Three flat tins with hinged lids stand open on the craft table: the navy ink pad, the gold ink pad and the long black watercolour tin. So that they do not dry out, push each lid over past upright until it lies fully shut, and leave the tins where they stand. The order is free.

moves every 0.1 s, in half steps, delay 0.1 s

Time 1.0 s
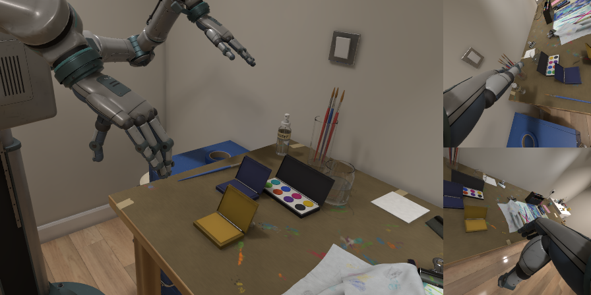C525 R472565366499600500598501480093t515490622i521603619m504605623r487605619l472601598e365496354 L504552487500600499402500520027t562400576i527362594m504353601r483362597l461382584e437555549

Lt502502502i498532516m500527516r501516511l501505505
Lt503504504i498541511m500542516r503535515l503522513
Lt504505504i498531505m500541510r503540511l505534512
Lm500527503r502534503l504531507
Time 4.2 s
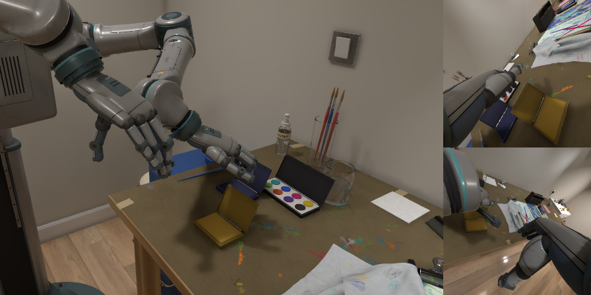C525 R472565366499600500598501480093t515490622i521603619m504605623r487605619l472601598e365497354 L510595402517599501402517494000t565404579i523412610m505407616r486413611l467423596e475531486

L536540533
L531558529e503528517
L512562512e504528502
L486546487e503518484
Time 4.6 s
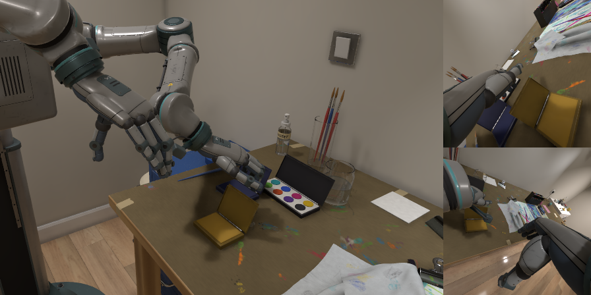C525 R472565367499600500598501480093t515490622i521603619m504605623r487605619l472601598e365497354 L516604407517599501402517494000t565404579i523412610m505407616r486413611l467423596e475534489

L467520472e501506468
L460494467e500494471
L459480469e499492469
L455480464e498490466
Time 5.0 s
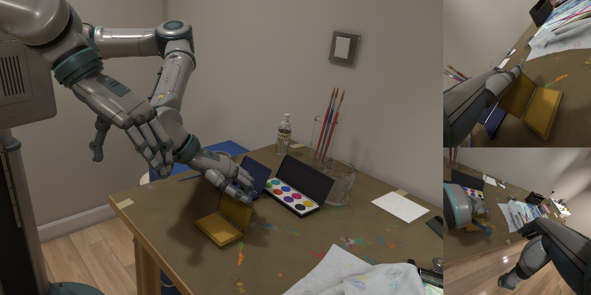C525 R472565366499600500598501480093t515490622i521603619m504605623r487605619l472601598e365496354 L509607401517599501402517494000t565404579i523412610m505407616r486413611l467423596e476536484

L449494458e496494459
L446512454e494502445
L449530458e493510447
L459546469e494520456
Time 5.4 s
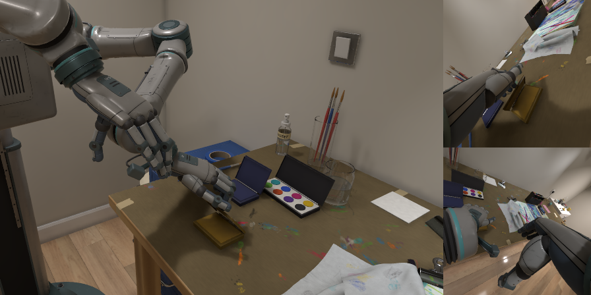C525 R472565366499600500598501480093t515490622i521603619m504605623r487605619l472601598e365496354 L498607393517599501402517494000t565404579i523412610m505407616r486413611l467423596e475535475

L470554478
L484548486
L494538495
L498532499
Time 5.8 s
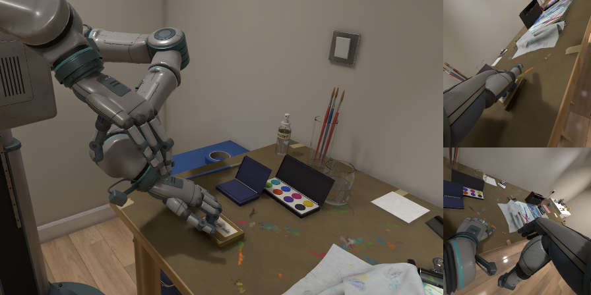C525 R472565366499600500598501480093t515490622i521603619m504605623r487605619l472601598e365497354 L493616388518598501402518494000t565404579i523412610m504406615r486413611l467423596e473539467

L499532502
L501530503m502503502
Lm502504503
Lm502505503
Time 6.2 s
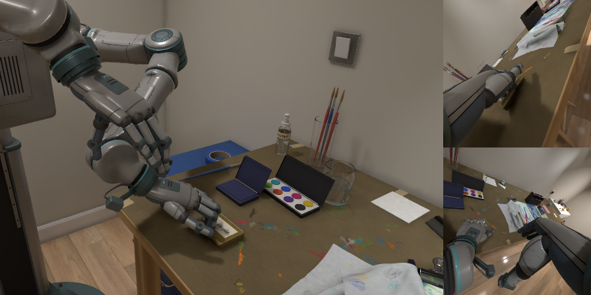C525 R472564367499600500598500480093t515490622i521603619m504605623r487605619l472601598e365497354 L493617388521598501402521494000t565404579i523412610m503404614r486413611l467423596e473540465

Lm502505504
L503522503m502506504
L506498507e505500518
L510468513m503506504e508484532
L520440529499498508500m501506502e509472548
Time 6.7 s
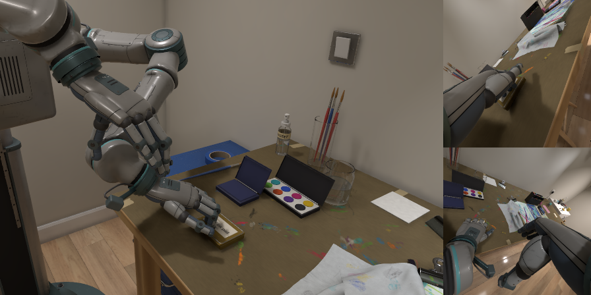C525 R472565366499600500598501480093t515490622i521603619m504605623r487605619l472601598e365496354 L493616389519598501402520494000t565404579i523412610m506408617r486413611l467423596e474539467

L529418548498494504500m499500500e508462561
L537428565499492502500m499497498e507468573
L545444575500492500500m499496498e504478580
L550462579502492501500e500486583
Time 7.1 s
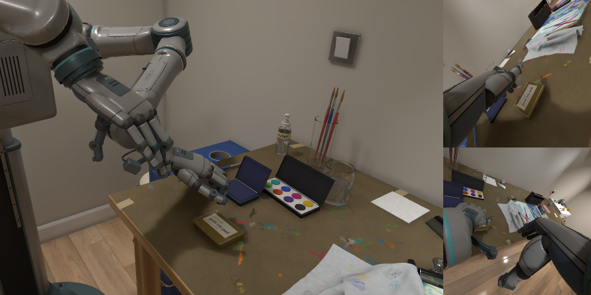C525 R472564366499600500598501480093t515490622i521603619m504605623r487605619l472601598e365496354 L499603398518598501402518491000t565404579i523412610m505410617r486413611l467423596e475533478

L551472582502492501500e497496582
L551480586502492501500e493504580
L551486586500492500500
L553492587500492500500
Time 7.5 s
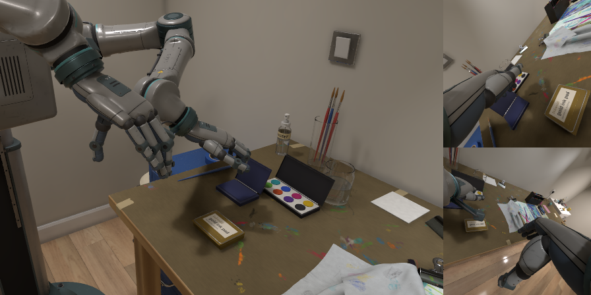C525 R472565366499600500598501480093t515490622i521603619m504605623r487605619l472601598e365496354 L510596416517598503403517485000t565404579i523412610m505407616r486413611l467423596e474532496

L554494585500492500500
L545498575502492501500
L535498559
L520500533500498500500
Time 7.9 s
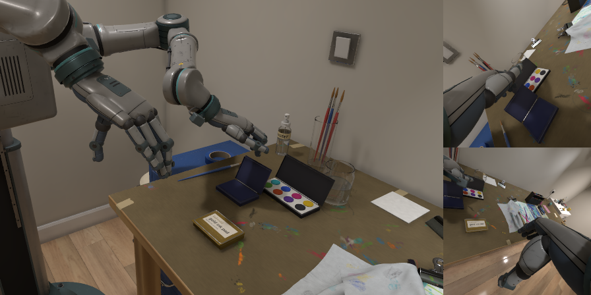C525 R472565366499600500598501480093t515490622i521603619m504605623r487605619l472601598e365496354 L521594434517599503404517479000t565404579i523412610m505407616r486413611l467423596e471534511

hold
L500500500501498498500
hold
L500500500500500500500
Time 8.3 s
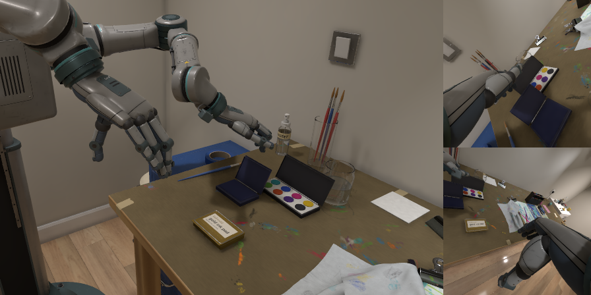C525 R472565366499600500598501480093t515490622i521603619m504605623r487605619l472601598e365496354 L523594438517598504404517478000t565404579i523412610m505407616r486413611l467423596e469535514

hold
L500500500
L502504501
L518522514e499516508
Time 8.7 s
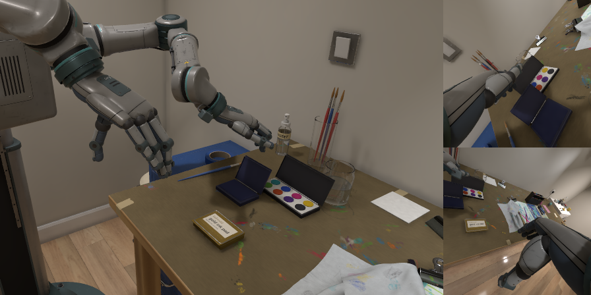C525 R472565366499600500598501480093t515490622i521603619m504605623r487605619l472601598e365496354 L523594438517598504404517478000t565404579i523412610m505407616r486413611l467423596e469535514

L532542527
L527558523
L510560507
L486544487
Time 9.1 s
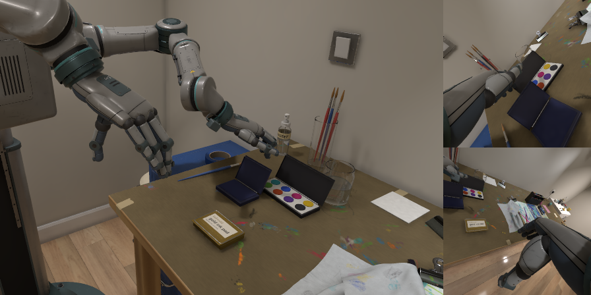C525 R472565366499600500598501480093t515490622i521603619m504605623r487605619l472601598e365496354 L528602442517599504404517478000t565404579i523412610m505407616r486413611l467423596e469538516

L468520475
L461494470
L459480469
L455480464
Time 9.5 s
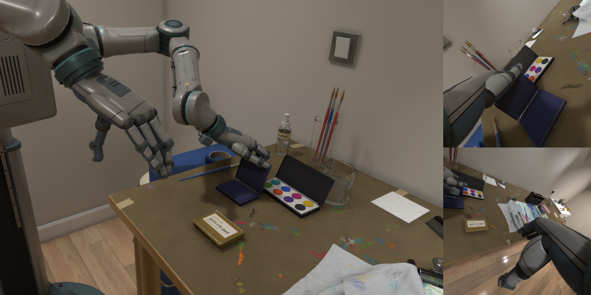C525 R472565366499600500598501480093t515490622i521603619m504605623r487605619l472601598e365496354 L523607438517598504404517478000t565404579i523412610m505407616r486413611l467423596e471538512

L451492458e510498472
L447512457e513502462
L450532460
L458546466500502500500
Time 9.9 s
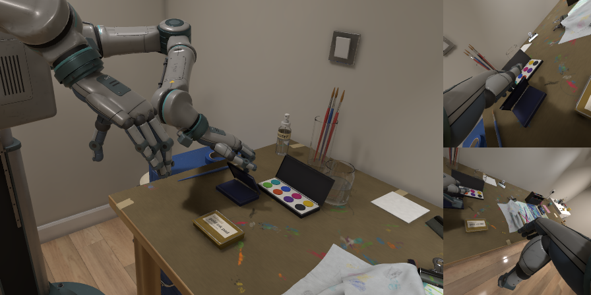C525 R472565366499600500598501480093t515490622i521603619m504605623r487605619l472601598e365496354 L512606429517598504404517478000t565404579i523412610m505407616r486413611l467423596e473537506

L469554475
L484550486
L493542497
L497534501
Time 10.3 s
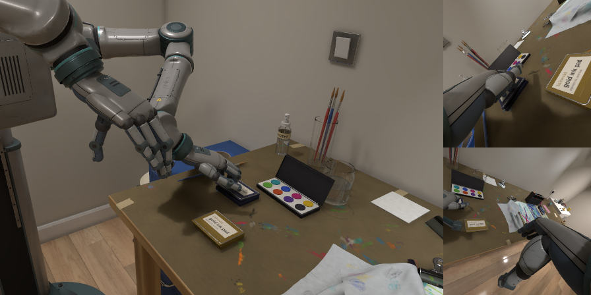C525 R472565366499600500598501480093t515490622i521603619m504605623r487605619l472601598e365496354 L505616424518598504404518479000t565404579i523412610m505406615r486413611l467423596e475539497

L501534503
L503534503m500503502
Lm501504503
Lm501504504
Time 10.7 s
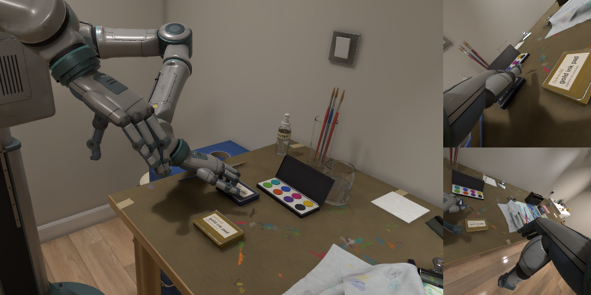C525 R471564366500600500598500480093t515490622i521603619m504605623r487605619l472601598e365496354 L505618424521598504405522479000t565404579i523412610m504404613r486413611l467423596e475540495

hold
L502524505m502505505
L506498507m502506505e497502523
L513466510m502507505e493492534
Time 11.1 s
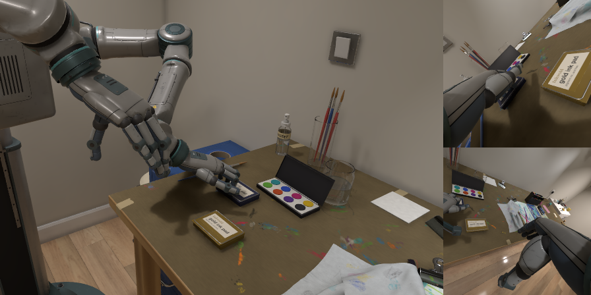C525 R472564366499600500598501480093t515490622i521603619m504605623r487605619l472601598e365496354 L505617424522598505405522479000t565404579i523412610m505405615r486413611l467423596e475540495

L530436516499500508500e490478542
L546416525500502500500m499500499e487476549
L560424533499504497500m499497498e485488554
L576440540500504496500
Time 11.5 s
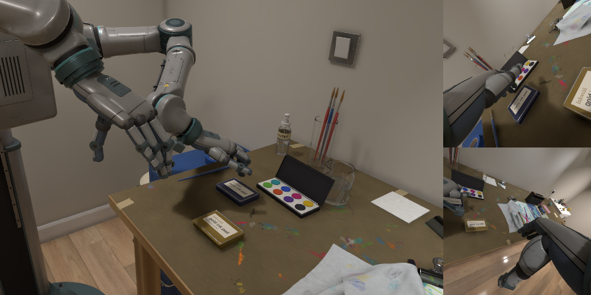C525 R472565366499600500598501480093t515490622i521603619m504605623r487605619l472601598e365497354 L512604428519598504404520480000t565404579i523412610m505410618r486413611l467423596e474536503

L589460546502502496500m500498499
L593472548502502496500m500499499
L592482550501502494500
L592488550501504494500
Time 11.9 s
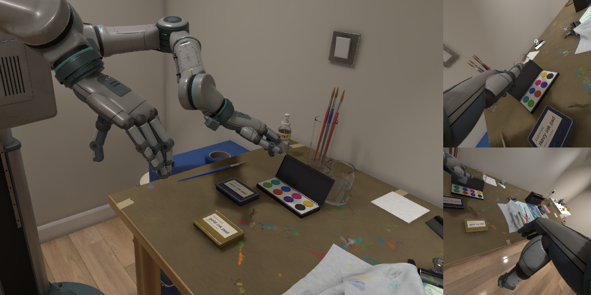C525 R472565366499600500598501480093t515490622i521603619m504605623r487605619l472601598e365496354 L532596437522598504404522482000t565404579i523412610m505408616r486413611l467423596e471536512

L582496543
L566500534500502496500
L536502518
L512502508
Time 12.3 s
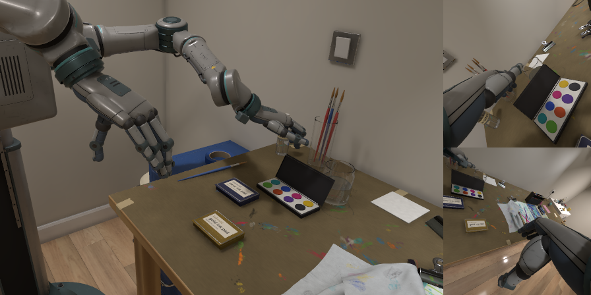C525 R472565366499600500598501480093t515490622i521603619m504605623r487605619l472601598e365496354 L548594445525597504405525484000t565404579i523412610m505407616r486413611l467423596e470536515

hold
hold
L518520513
L535542524e503520497
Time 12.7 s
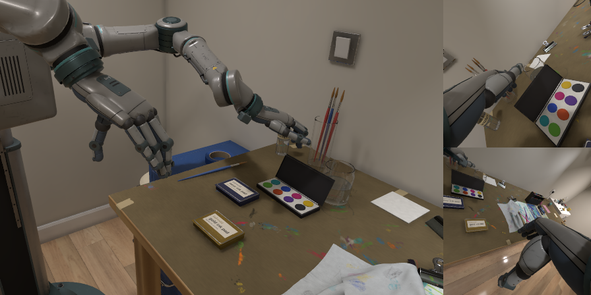C525 R472565366499600500598501480093t515490622i521603619m504605623r487605619l472601598e365496354 L549595446525597504405526484000t565404579i523412610m505407616r486413611l467423596e469536515

L530558520500502500500
L511562509
L485544489
L465520476
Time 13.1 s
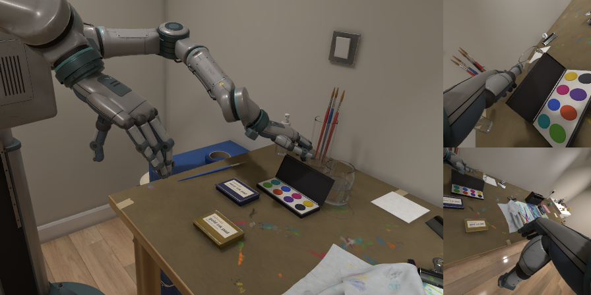C525 R473565366499600500598501480093t515490622i521603619m504605623r487605619l472601598e365496354 L553607449525597504404525485000t565404579i523412610m505407616r486413611l467423596e470540514

L458494471
L457480470
L451482467
L445494462
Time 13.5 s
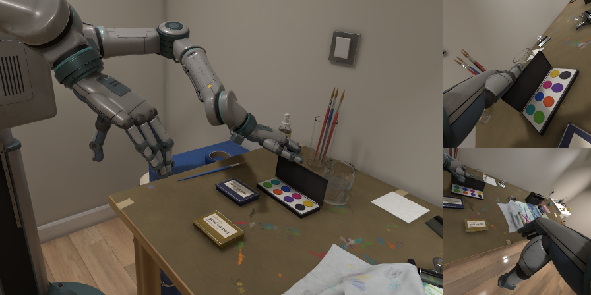C525 R472565366499600500598501480093t515490622i521603619m504605623r487605619l472601598e365496354 L544606443526597504405526485000t565404579i523412610m505407616r486413611l467423596e471540513

L444514460
L447532461
L457550468
L469556477e510522472
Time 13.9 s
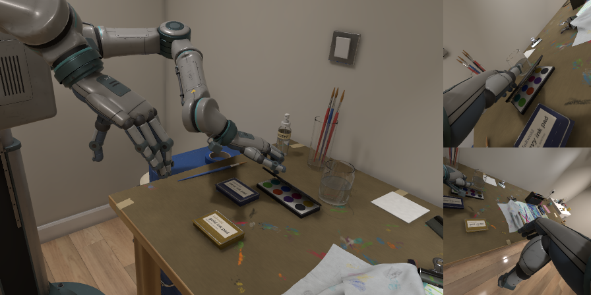C525 R472565366499600500598501480093t515490622i521603619m504605623r487605619l472601598e365496354 L532610435526597504405526485000t565404579i523412610m505407616r486413611l467423596e472539509

L483556490
L493548497
L497540501500500500500
L499544502
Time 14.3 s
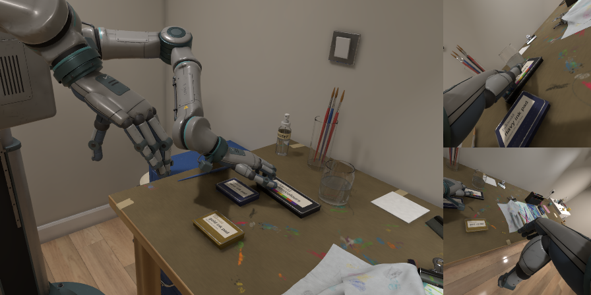C525 R472564366499600500598501480093t515490622i521603619m504605623r487605619l472601598e365496354 L529618432528596504405528485000t565404579i523412610m504405614r486413611l467423596e474543505

L503542503
Lm501504503
Lm501505504
Lr501502500
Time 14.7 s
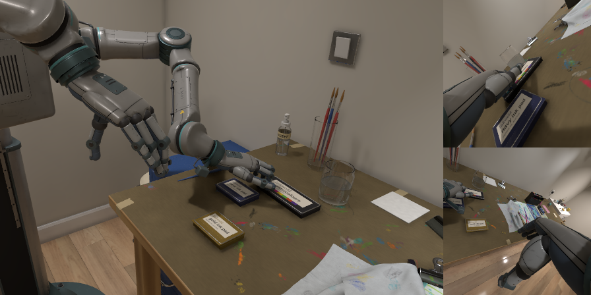C525 R471564366500600500598500480093t515490622i521603619m504605623r487605619l472601598e365496354 L529619432531595505406532485000t565404579i523412610m504403613r486412610l467423596e474543503

L505530504m502506505
L504502506m502507505
L501468507m502509505
L495428506m501509503
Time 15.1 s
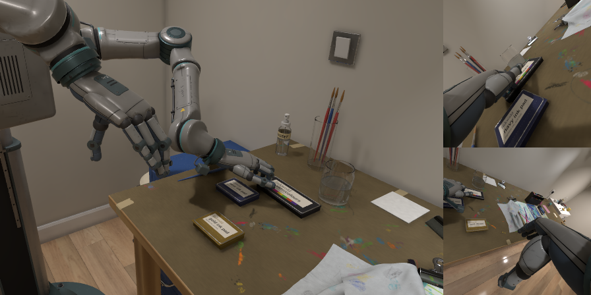C525 R472565366499600500598501480093t515490622i521603619m504605623r487605619l472601598e365496354 L528618433529596505406529485000t565404579i523412610m506405617r487414610l467423596e474543504

L482392507m500503500
L465386511m499497498r500499500e482476546
L456398515m499496497
L452420518
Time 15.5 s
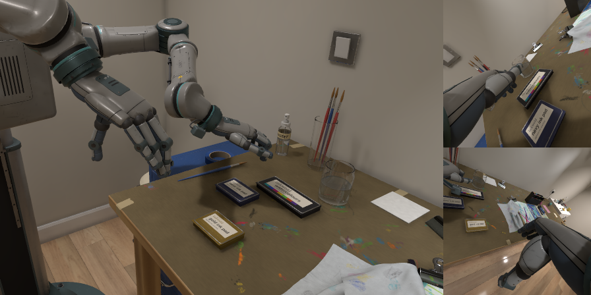C525 R472564366499600500598501480093t515490622i521603619m504605623r487605619l472601598e365497354 L523596435526596504405527485000t565404579i523412610m505410618r487413610l467423596e471537512

L455444517
L471468511m500499500
hold
hold
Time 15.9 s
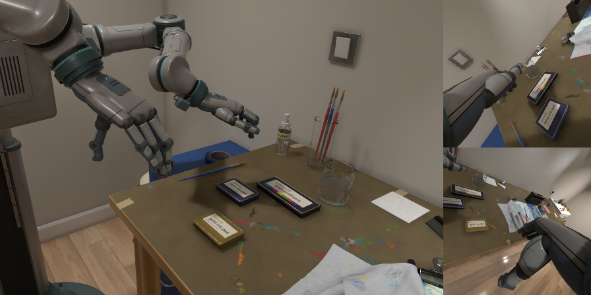C525 R472564366499600500598501480093t515490622i521603619m504605623r487605619l472601598e365497354 L515586438526596504405526485000t565404579i523412610m505408616r487413610l467423596e467535519

hold
hold
hold
hold
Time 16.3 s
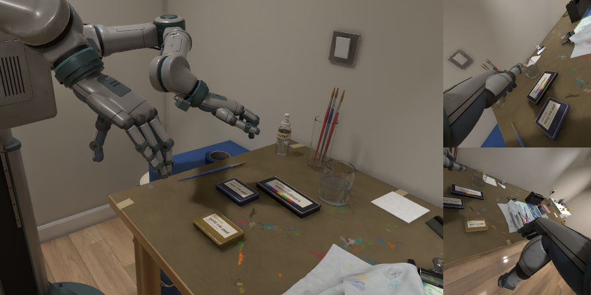C525 R472565366499600500598501480093t515490622i521603619m504605623r487605619l472601598e365497354 L516586438526597504405526485000t565404579i523412610m505407616r487413610l467423596e468535519

hold
hold
hold
hold
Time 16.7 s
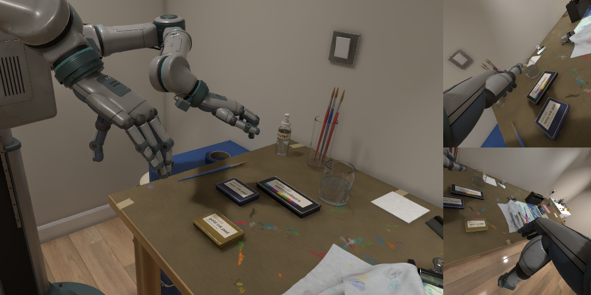C525 R472565366499600500598501480093t515490622i521603619m504605623r487605619l472601598e365497354 L516586438526597504405526485000t565404579i523412610m505407616r487413610l467423596e468535519

hold
hold
hold
hold
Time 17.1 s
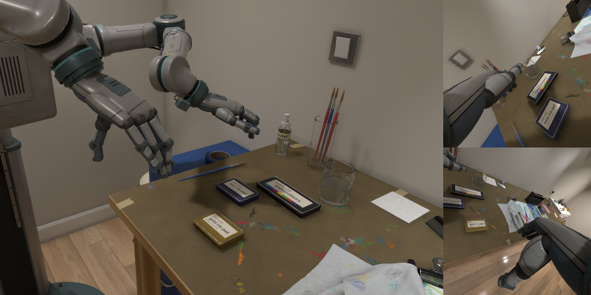C525 R472565366499600500598501480093t515490622i521603619m504605623r487605619l472601598e365497354 L516586438526597504405526485000t565404579i523412610m505407616r487413610l467423596e468535519

done
